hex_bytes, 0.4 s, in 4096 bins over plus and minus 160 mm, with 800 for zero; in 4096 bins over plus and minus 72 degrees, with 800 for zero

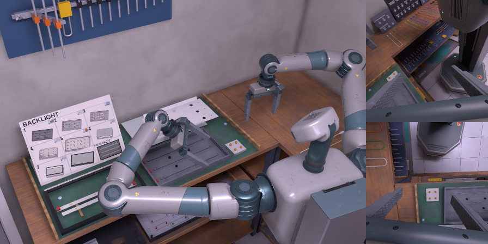R 370 1108 1393, 0 100 0, -93 0 -36, 128. L 117 1125 1173, 75 66 6, -7 18 -98, 128. Base. Camera 1393, 1 64 77, 100 -2 0

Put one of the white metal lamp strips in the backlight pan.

80080080080080080000059A83677B70D63A955000800800800
